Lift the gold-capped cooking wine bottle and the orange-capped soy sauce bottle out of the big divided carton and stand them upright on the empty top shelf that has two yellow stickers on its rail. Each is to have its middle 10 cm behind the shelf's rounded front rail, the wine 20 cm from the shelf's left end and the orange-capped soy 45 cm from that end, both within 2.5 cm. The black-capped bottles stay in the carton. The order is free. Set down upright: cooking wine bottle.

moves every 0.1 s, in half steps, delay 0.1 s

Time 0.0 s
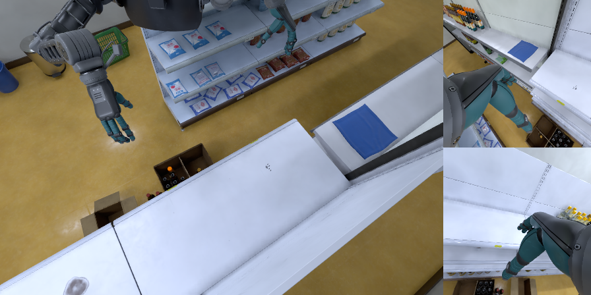C565 R444649342524597500518496402096t515488623i521606624m504606625r487607622e365649415 L559644414476592470404473493096t515512623i521394624m504394625r487393622e583609509

hold
B501499503
B503496512
B505492524
B507488536
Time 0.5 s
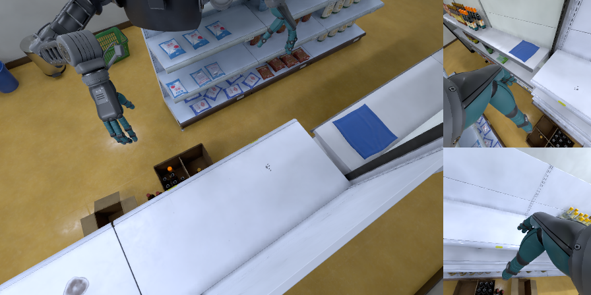C565 R448649341524597501521496402096t515488623i521606624m504606625r487607622e367649411 L561644417477592469404473490096t515512623i521394624m504394625r487393622e581609513

B510484547
B512480556
B512477564
B512474570
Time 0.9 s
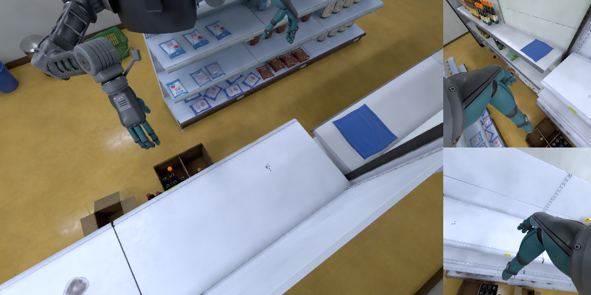C565 R465649338524597505537496407096t515488623i521606624m504606625r487607622e374649394 L564644431483592466407473474096t515512623i521394624m504394625r487393622e569609529

B512472575
B511470577
B509469578
B507469576
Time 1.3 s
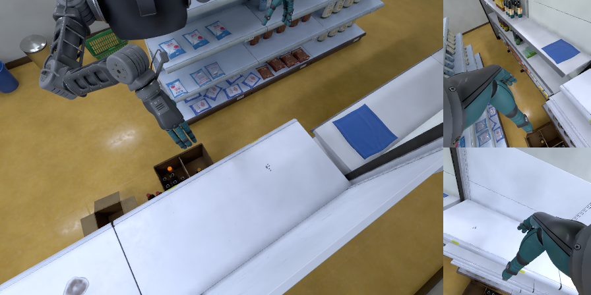C565 R489649340522597510557496418096t515488623i521606624m504606625r487607622e388649374 L564644454491592463416473454096t515512623i521394624m504394625r487393622e546609550

B504470573
B502472568
B502475561
B501479552
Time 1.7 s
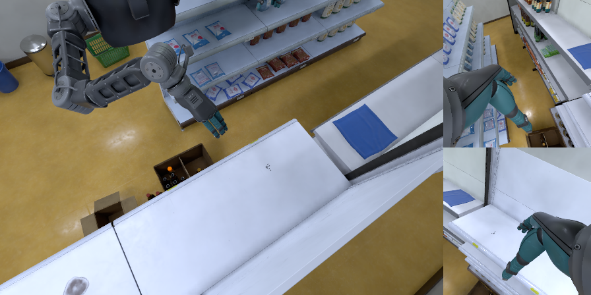C565 R508649349519597515573496432096t515488623i521606624m504606625r487607622e401649361 L558644476499592461427473437096t515512623i521394624m504394625r487393622e520609566

B499484542
B498488532
B499492520
hold
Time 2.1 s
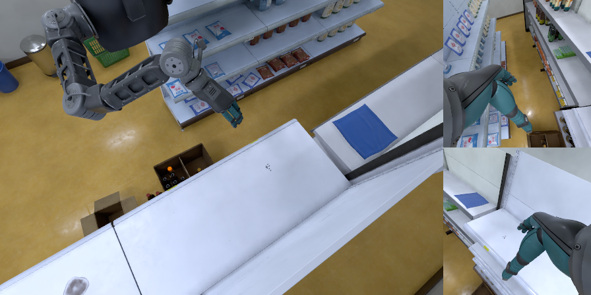C565 R516649356518597516579496439096t515488623i521606624m504606625r487607622e409649357 L552644487503592462434473430096t515512623i521394624m504394625r487393622e506609573

hold
hold
hold
hold
R490520508496506500500t500505501i500495501m500494500r500494500 L497520489492500509500t500495501i500505501m500506500r500506500
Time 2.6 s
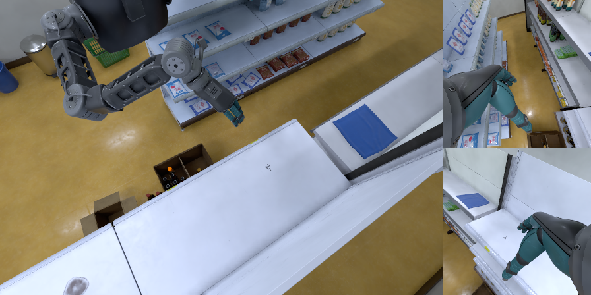C565 R516649356518597516579495439096t515488623i521606624m504606625r487607622e409649357 L553644487503592462434473430096t515512623i521394624m504394625r487393622e506609573

R481540516491514499500t500512501i500488501m500488500r500488500 L495542478484498518500t500489501i500512501m500512500r500512500
R473556521488520500500t500512501i500486501m500488500r500488500 L492556471480498525500t500488501i500514501m500512500r500512500
R470562522487522499500t500512500i500489500m500488500r500488500 L492562467478500529500t500487500i500511500m500512500r500512500
R467568522488522500500t500504500i500499500m500499500r500494500 L490566463477500530500t500488500i500510500m500512500r500512500
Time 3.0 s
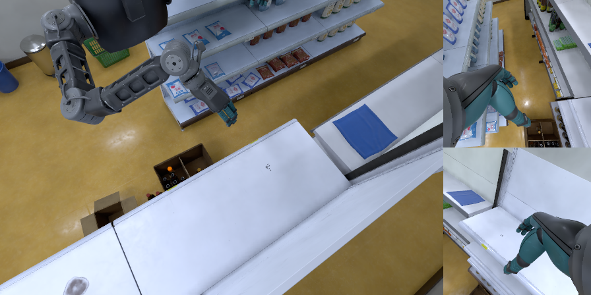C565 R511658359520598507572490431078t515500624i521592626m504594625r488594622e402655355 L551653482490587451439456434078t515500624i521408626m504406625r488406622e510615573

R466570521488522500500t501519500i500490500m500494500r500494500 L487568459477498530500t500494500i500503500m500502500r500506500
R467570519490524501500t500505500i500496500m500495500r500496500e481536500 L486570454479496530500t501479499i500512500m500506500r500505500
R466572521491524499500m500495500e483542504 L480572448481498531500t500494500i500503500m500502500r500502500
R465570518493522500500i500501500m500497500e481528500 L475574442483498532500t501479497i500512499m500509499
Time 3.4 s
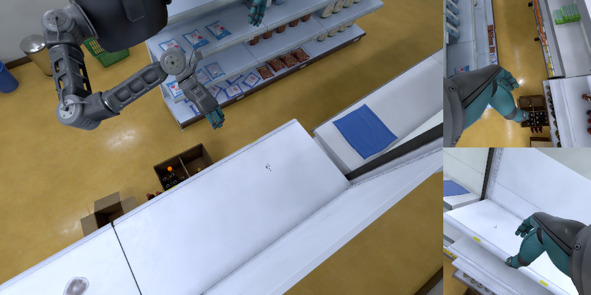C565 R504673363521598496559484421059t515512625i521585626m504587625r488587622e398663355 L547668472473573437453433442052t516483624i521419626m504414625r488415622e516621572

R463570515493522500500e480502495 L469576436484498533500t499508500i500497500m500501500
R462570512496522500500m500499500e479488492 L464574429487498532500i500496500
R462570512497522501500e482482491 L459570425494498529500
R460570511498522499500e487484494 L455566425499500525500
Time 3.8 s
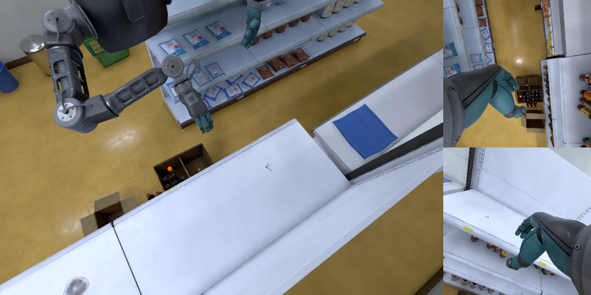C565 R496689366520597488545480413062t515509624i521585626m504585625r488586622e393662353 L540683457458557430472418450054t515487624i521418626m504417625r488416622e529634563

R459568510498522499500e490482494 L453562424501500522500
R459568510502522501500e493480493 L448560424505500519500
R458566507503522499500e496480495 L445556421508502517500
R456566506504520498500e493482496 L442552422512502512500
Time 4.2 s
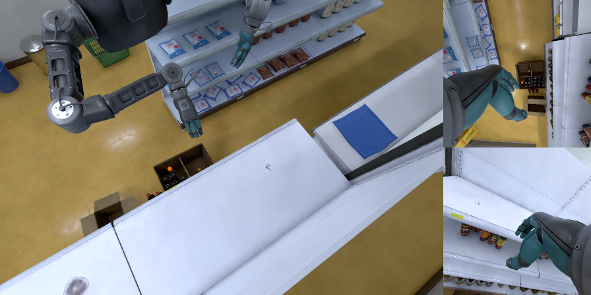C565 R487704368519597485530480407062t515509624i521585626m504585625r488586622e391658352 L528697440449551431486416448057t515489624i521417626m504417625r488416622e540658547

R455566505504520498500e495486497 L439554424515504507500
R452564506506520499500e497488498 L437554426518506502500
R450564505506520499500e497488498 L435554430520506498500
R450562502506520499500e501482498 L432554432520508494500
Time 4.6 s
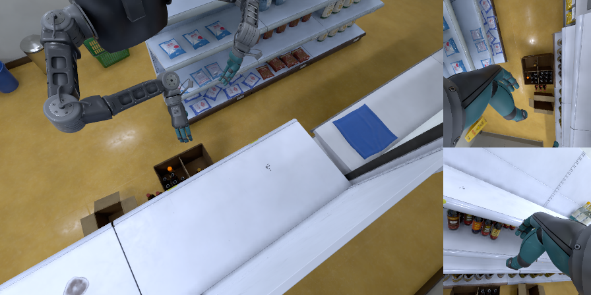C565 R476718369518597485515482403062t515509624i521585626m504585625r488586622e390655351 L515709424444556440487422439057t515489624i521417626m504417625r488416622e542677523

R449560503507520500500e497490498 L428558437519508488500
R446558504508522498500e487510499 L428562441520510482500
R443558505508522498500e481522500 L427568450521512478500
R441558504507520500500e472530499 L431572460517514473500
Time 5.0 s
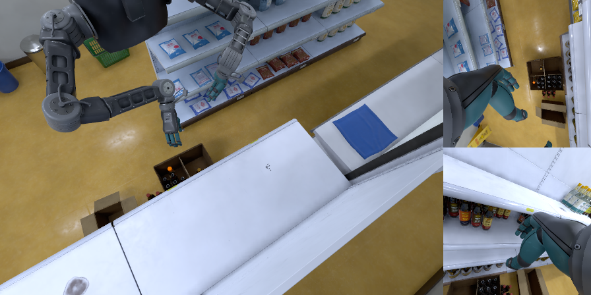C565 R465731370517598487498488401062t515509624i521585626m504585625r488586622e388656351 L500722411446570454475434429057t515489624i521417626m504417625r488416622e538685498

R440554505508520498500 L435572469514514469500e473506410
R437552506507522497500 L442570480511514467500e477492420
R437550506506522499500 L448570489508514465500e471502433
R435550507506520499500 L452572498505514465500e465514446
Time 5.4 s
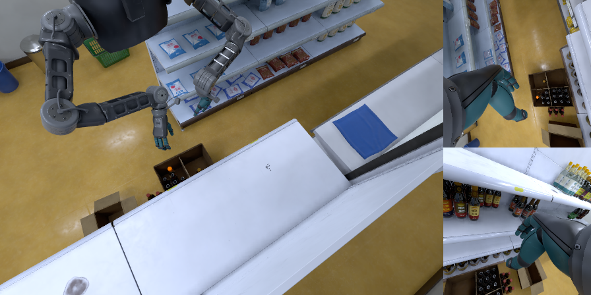C565 R452743370517598490482493402062t515509624i521585626m504585625r488586622e380663351 L487738405460586467453450427057t515489624i521417626m504417625r488416622e532686481

R433548506506520499500 L456572503502514466500e467508447
R434544508506522499500 L460572508499514467500e470498449
R433540510506522499500 L466572514498514466500
R430538511504522500500 L468572518498516466500e462512462
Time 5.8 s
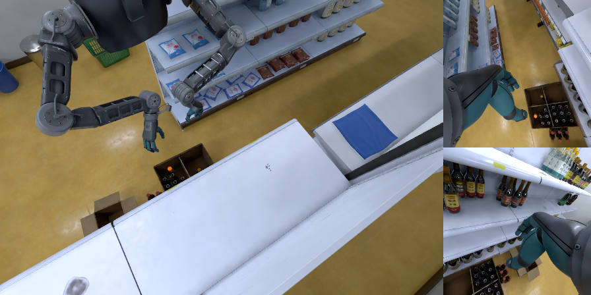C565 R437753372517598491467497406062t515509624i521585626m504585625r488586622e372668352 L478754406480594471435466433057t515489624i521417626m504417625r488416622e525688470

R427538511504520500500 L467574522495516466500e460508459
R429536512504520500500 L474572524492516467500e459512463
R428534514502522501500 L476572527491516469500
R429530515502522501500 L478574531491516469500
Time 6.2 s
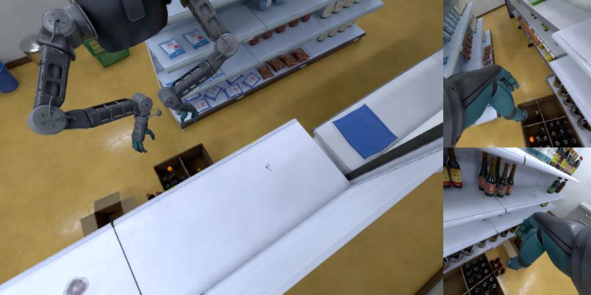C565 R422761374515599492452500412062t515509624i521585626m504585625r488586622e363672354 L473770411501595468420481443057t515489624i521417626m504417625r488416622e516691463

R431528516502520501500 L478572531491516469500
R438524513501518503500 L481566526492514471500
R449520511501516503500 L484554523491512476500
R471512505 L492530514495508485500
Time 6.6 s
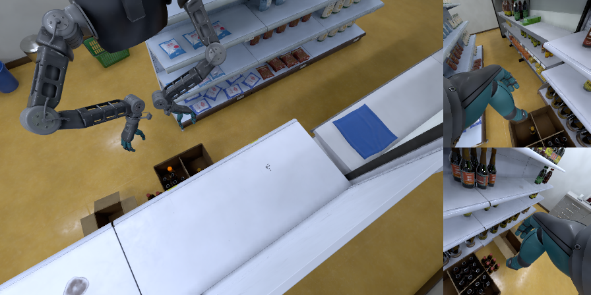C565 R407766377512599490440500420062t515509624i521585626m504585625r488586622e356674356 L469785417517591461412497453057t515489624i521417626m504417625r488416622e504699460

L497510505
hold
R502500501
hold
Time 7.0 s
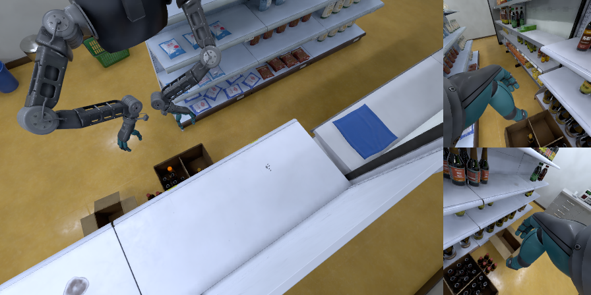C565 R405768378512599490438500421062t515509624i521585626m504585625r488586622e355674356 L469787418520589459410500456057t515489624i521417626m504417625r488416622e503700460

hold
R500502500 L500502500
R500506500 L500506500
R500514500e503514499 L500514500e499516502
R500524500e501524498 L500524500e502528501
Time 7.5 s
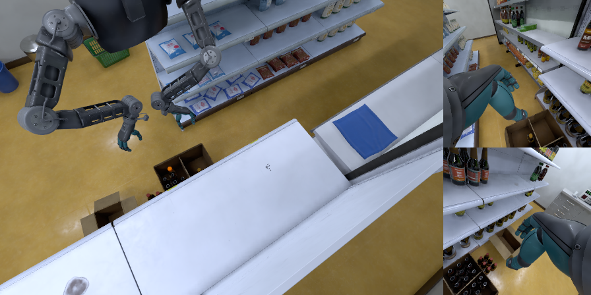C565 R405768378512599490438500421062t515509624i521585626m504585625r488586622e355676356 L468788418520589459410500456057t515489624i521417626m504417625r488416622e502701460

R500532500e500532500 L500532500e502536501
R500536500e500538500 L500536500e500538500
R500544500e502542501 L500544500e498542499
R500552500e503546502 L500552500e496546500
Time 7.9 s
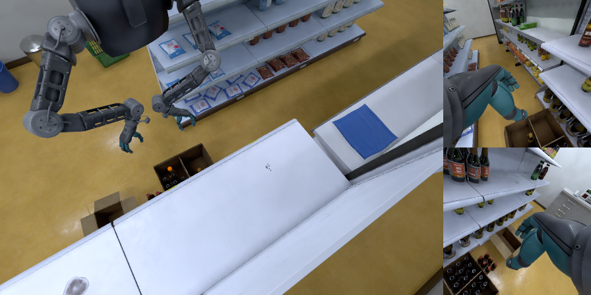C565 R405776378512599490438500421062t515509624i521585626m504585625r488586622e356684356 L468796418520589460410500456057t515489624i521417626m504417625r488416622e502709461

R500550500e502546501 L500550500e496544500
R500544500e500544500 L500544500e497542501
R500540500e500540500 L500540500e500540500
R500540500e500540500 L500540500e500542500
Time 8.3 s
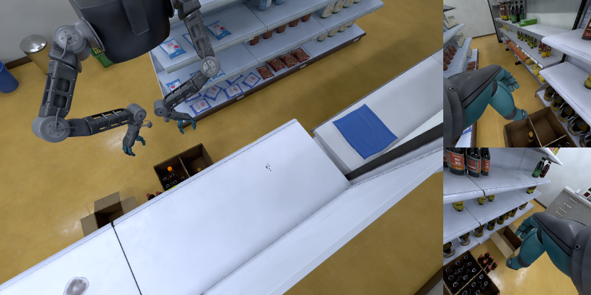C565 R405787378512599490438500421062t515509624i521585626m504585625r488586622e356693357 L468806418520589460410500456057t515489624i521417626m504417625r488416622e502719461

R500542500e500542500 L500542500e500542500
R500540500e500540500 L500540500e500542500
R500540500e500540500 L500540500e500540500
R500540500e500540500 L500540500e500540500
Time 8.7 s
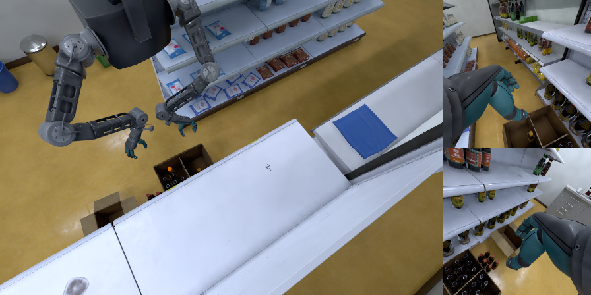C565 R405795378512599490438500421062t515509624i521585626m504585625r488586622e356702356 L468815418520589460410500456057t515489624i521417626m504417625r488416622e502728461

R500540500e500540500 L500538500e500540500
R500538500e500540500 L500538500e500540500
R500538500e498540499 L500538500e501540498
R500540500e500542500 L500542500e501542498
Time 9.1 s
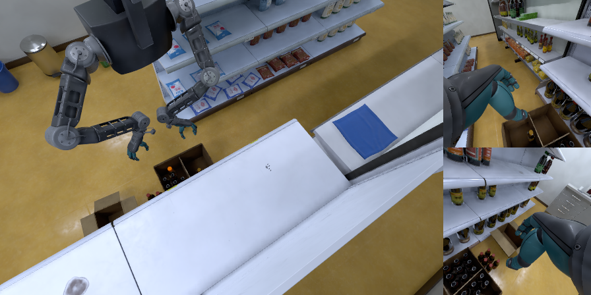C565 R405804378512599490438500421062t515509624i521585626m504585625r488586622e356711356 L468824418520589460410500456057t515489624i521417626m504417625r488416622e502736461

R500544500e500544500 L500544500e498544499
R500542500e500542500 L500542500e500542500
R500542500e500542500 L500542500e500542500
R500544500e500544500 L500544500e499544502
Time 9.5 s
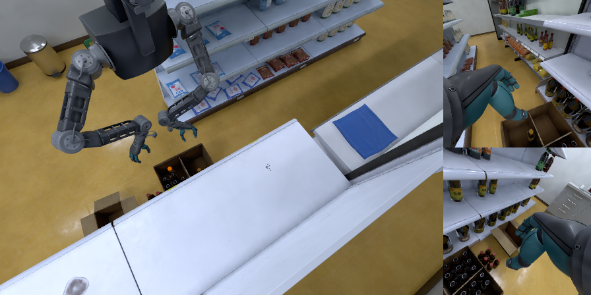C565 R405813378512599490438500421062t515509624i521585626m504585625r488586622e356720356 L468833418520589460410500456057t515489624i521417626m504417625r488416622e502746461

R500542500e500542500 L500542500e500542500
R500540500e500540500 L500540500e500540500
R500540500e500540500 L500540500e500540500
R500542500e500542500 L500540500e500542500
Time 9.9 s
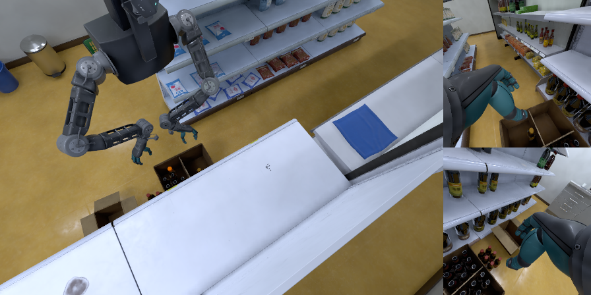C565 R405822378512599490438500421062t515509624i521585626m504585625r488586622e356729356 L468842418520589460410500456057t515489624i521417626m504417625r488416622e502755461

R500544500e500542500 L500542500e500542500
R500540500e500540500 L500540500e500540500
R500538500e500540500 L500540500e500540500
R500540500e500540500 L500540500e500540500
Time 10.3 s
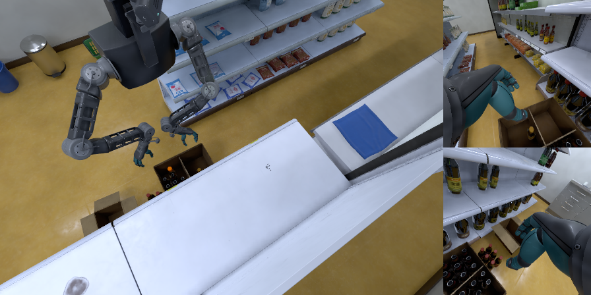C565 R405831378512599490438500421062t515509624i521585626m504585625r488586622e356738356 L468851418520589460410500456057t515489624i521417626m504417625r488416622e502764461

R500540500e500540500 L500540500e500540500
R500538500e500540500 L500538500e500540500
R500536500e498538499 L500536500e501540498
R500532500e496536500 L500532500e504538498
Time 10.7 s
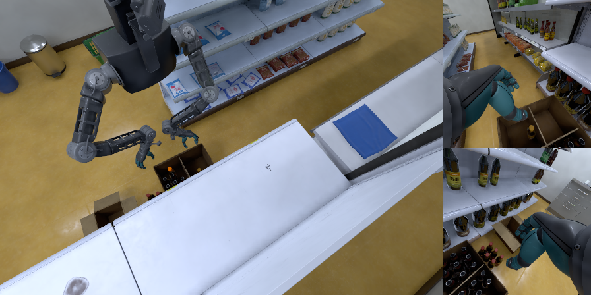C565 R405840378512599490438500421062t515509624i521585626m504585625r488586622e356747356 L468860418520589460410500456057t515489624i521417626m504417625r488416622e502772461

R500524500e496530500 L500524500e506532499
R500516500e498520499 L500516500e503520499
R500508500 L500508500
L500504500
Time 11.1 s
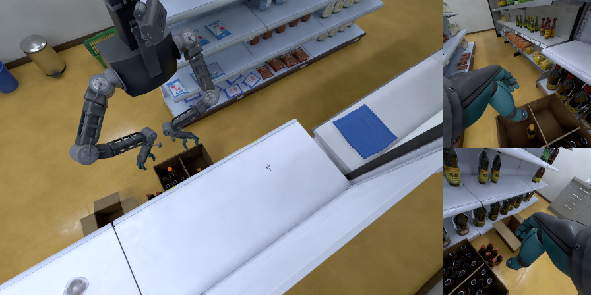C565 R405844378512599490438500421062t515509624i521585626m504585625r488586622e355751356 L468864418520589460410500456057t515489624i521417626m504417625r488416622e503777460

hold
R500502500
hold
hold
R500504500 L500504500
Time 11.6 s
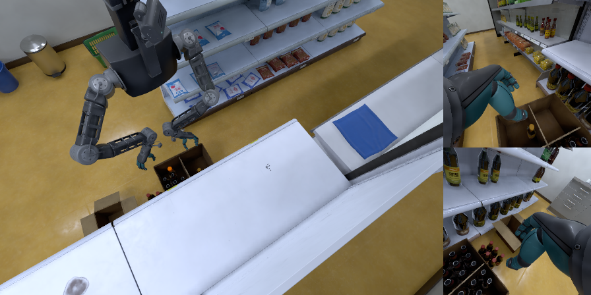C565 R405845378512599490438500421062t515509624i521585626m504585625r488586622e355751356 L468864418520589460410500456057t515489624i521417626m504417625r488416622e503777460

R500510500e500510500 L500510500e500510500
R500516500e500518500 L500516500e500520500
R500524500e498526499 L500524500e500526500
R500532500e500532500 L500532500e500532500
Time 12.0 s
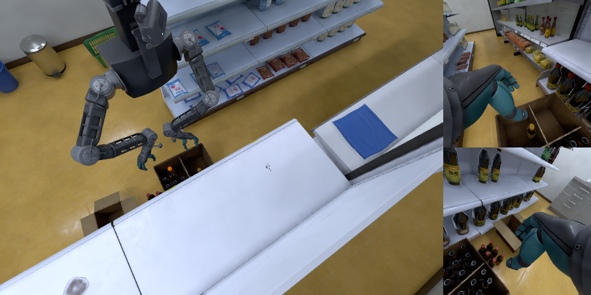C565 R405848378512599490438500421062t515509624i521585626m504585625r488586622e355755356 L468868418520589460410500456057t515489624i521417626m504417625r488416622e503780460

R500540500e500538500 L500540500e500538500
R500546500e502542501 L500546500e497542501
R500552500e503546502 L500552500e494544501
R500546500e502542501 L500546500e497542501
